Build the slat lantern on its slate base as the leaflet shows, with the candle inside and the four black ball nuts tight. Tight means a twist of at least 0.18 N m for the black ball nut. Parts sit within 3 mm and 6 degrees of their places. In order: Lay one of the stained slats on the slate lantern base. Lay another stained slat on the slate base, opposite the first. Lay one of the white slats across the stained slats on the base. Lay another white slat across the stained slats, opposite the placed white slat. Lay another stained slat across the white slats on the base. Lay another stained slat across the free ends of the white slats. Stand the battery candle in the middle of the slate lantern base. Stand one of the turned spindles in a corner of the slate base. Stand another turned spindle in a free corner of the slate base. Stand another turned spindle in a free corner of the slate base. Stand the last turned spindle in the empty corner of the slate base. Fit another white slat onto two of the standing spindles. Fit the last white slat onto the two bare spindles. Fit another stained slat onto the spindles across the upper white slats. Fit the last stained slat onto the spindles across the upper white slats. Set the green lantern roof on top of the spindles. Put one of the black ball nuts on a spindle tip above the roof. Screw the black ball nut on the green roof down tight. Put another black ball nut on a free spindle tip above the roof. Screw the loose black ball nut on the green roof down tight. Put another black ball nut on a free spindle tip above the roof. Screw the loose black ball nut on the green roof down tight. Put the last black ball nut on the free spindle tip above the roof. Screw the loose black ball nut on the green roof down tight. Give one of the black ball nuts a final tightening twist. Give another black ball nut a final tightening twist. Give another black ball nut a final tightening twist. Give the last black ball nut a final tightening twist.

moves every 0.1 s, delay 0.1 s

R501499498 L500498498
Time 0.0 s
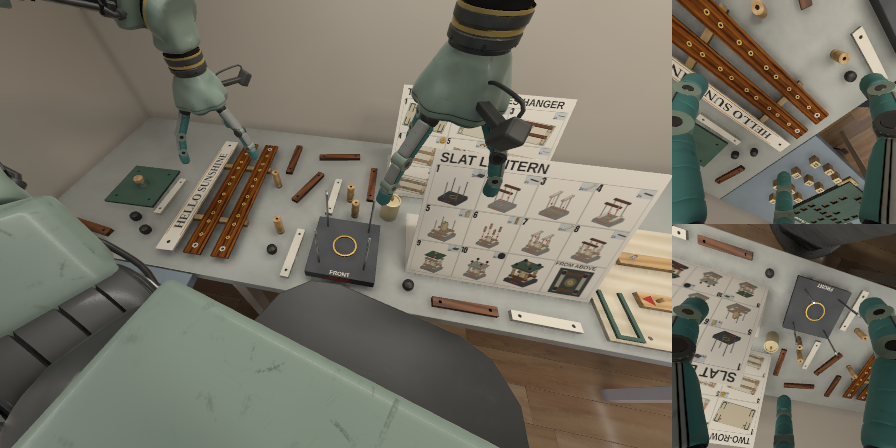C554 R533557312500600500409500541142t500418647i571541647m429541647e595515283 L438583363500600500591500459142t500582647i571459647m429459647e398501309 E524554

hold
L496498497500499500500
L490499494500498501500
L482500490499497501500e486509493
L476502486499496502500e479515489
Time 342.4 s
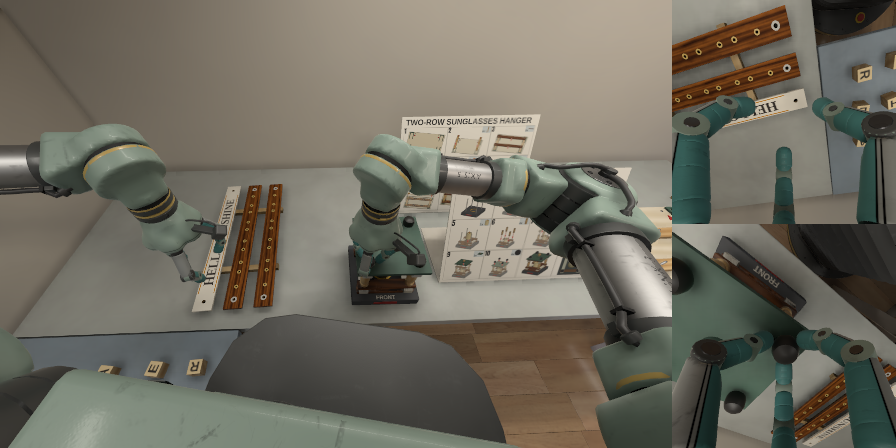C551 R519611315500600500407500465029t500478646i520512646m480511646e588559308 L432606312500600500532500405062t500539647i534481647m466481646e369535283 E508550

R500499499500428501500t500498500i501500500
R500499499500428501500t500498500i501500500m499501500
R501498499500428500500t500498500
R501498499500428500500t500498500i501500500m499501500
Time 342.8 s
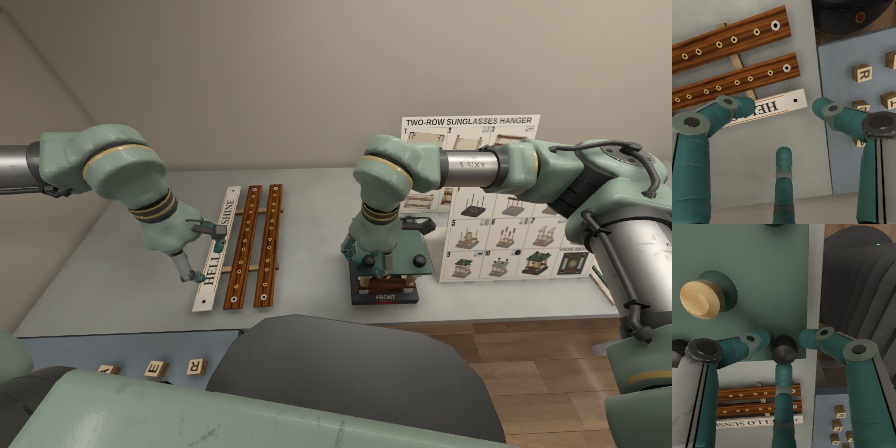C551 R519611315500600500456500410032t500476646i521513646m479512646e589552309 L432606312500600500532500405062t500539647i534481647m466481646e370535283 E508550

R501498498500428500500i501500500
R501499498500428500500
R501499498500429500500e497485500
R501499499500429500500
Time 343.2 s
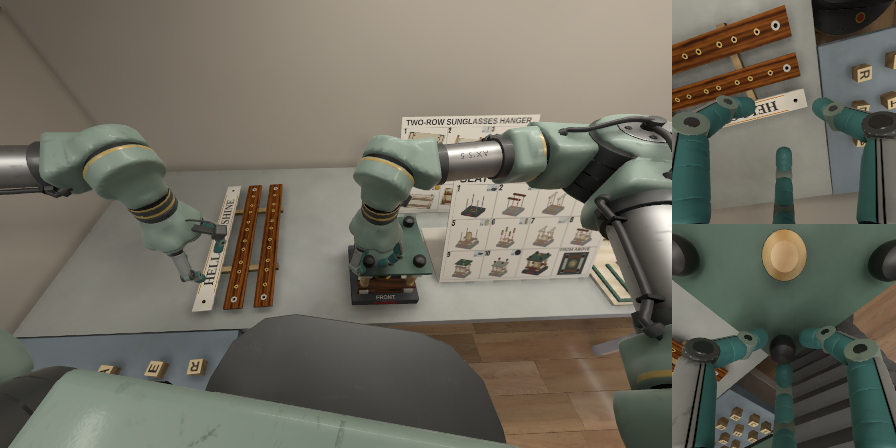C551 R519611315500600500550500414035t500474646i522513646m478513646e588543309 L432606312500600500532500405062t500539647i534481647m466481646e370535283 E508550

R501499499500428500500
R501499499499428501500
R501498499499428500500
R501498499500428500500
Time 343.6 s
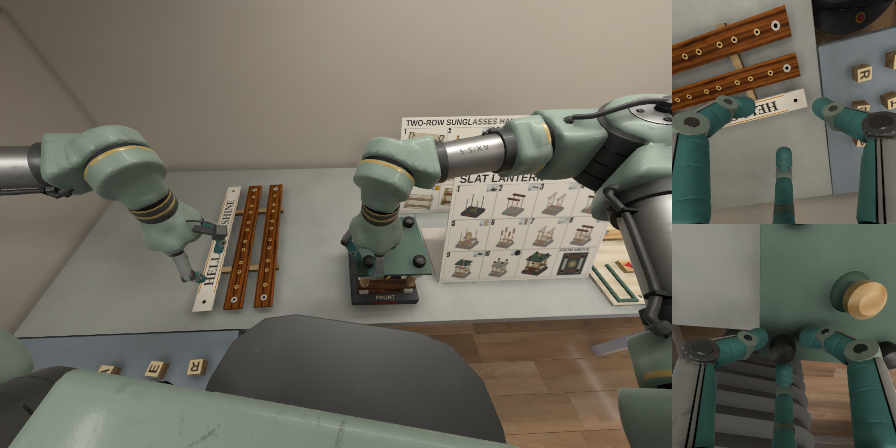C551 R519612315500600500596500471035t500474646i522513646m478513646e587539308 L432607312500600500532500405062t500539647i534481647m466481646e370535283 E508550

R501498499500428501500
R501499499500428501500
R501499499500428500500
R500499499500428500500
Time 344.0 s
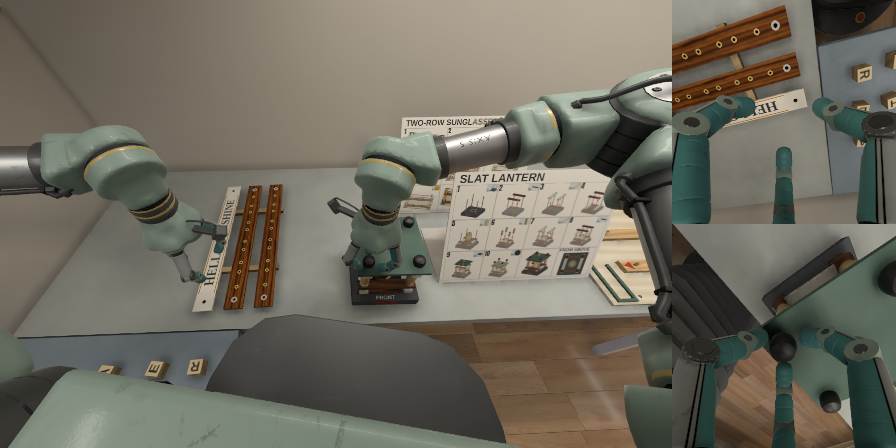C551 R519612315500600500584500554035t500474646i522513646m478513646e586533308 L432607312500600500532500405062t500539647i534481647m466481646e370535283 E508550

R500499498500428500500
R501499499500428500500
R501499499500429500500
R501499499500436500500
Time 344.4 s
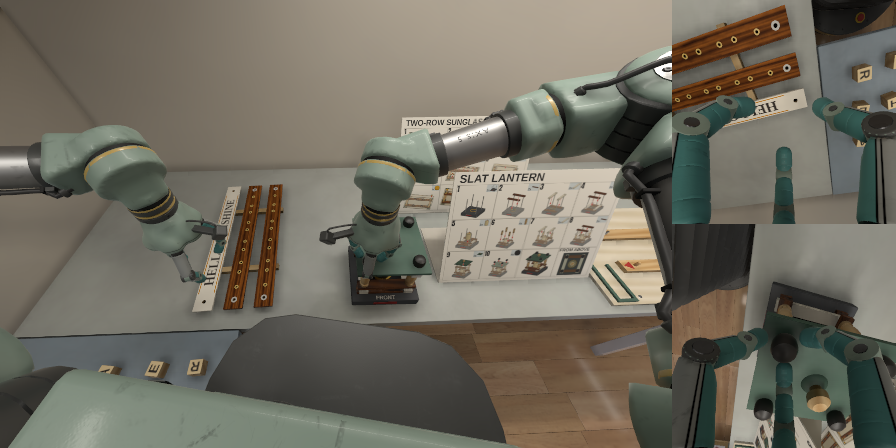C551 R519612315500600500502500600035t500474646i522513646m478513646e584526307 L432607312500600500532500405062t500539647i534481647m466481646e370535283 E508550

R501499498500446500500
R501498499500465500500
hold
hold
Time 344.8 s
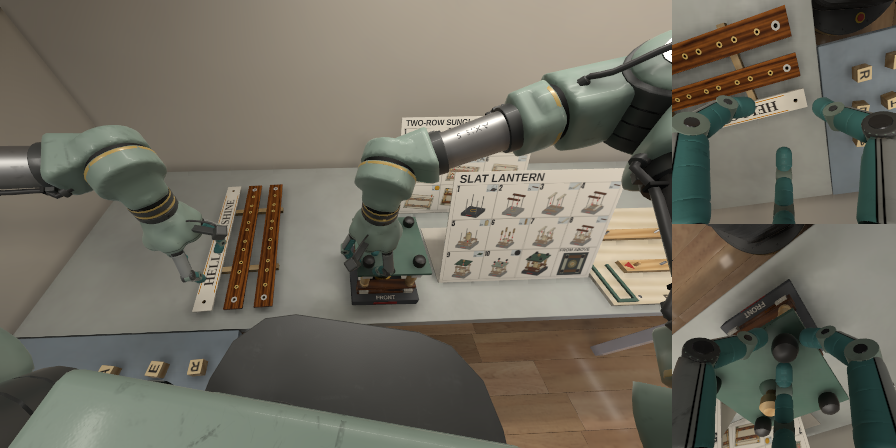C551 R519612315500600500446500584035t500474646i522513646m478513646e583524307 L432607312500600500532500405062t500539647i534481647m466481646e370535283 E508550

hold
R501499499500500500500
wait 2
Rt500503500i497498500m503498500
R501499498500501500500t500510500i491495500m509495500
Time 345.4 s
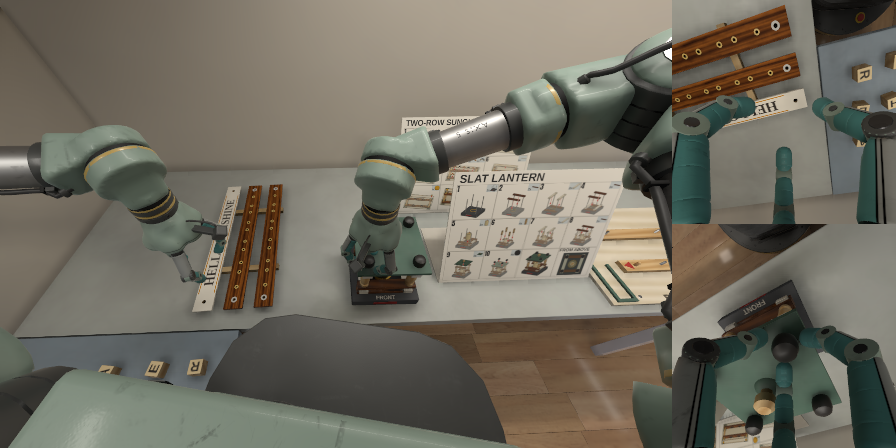C551 R519612315500600500444500583034t500475646i522513646m478513646e583524307 L432607312500600500532500405062t500539647i534481647m466481646e370535283 E508550

R501499498500502500500t500503500i496498499m504498499
R501499498500504500500t500501500i498499500m501499500
R501499499500511500500t500501500i498499499m501499500
R501499499500521500500t500506498i492495497m507496497
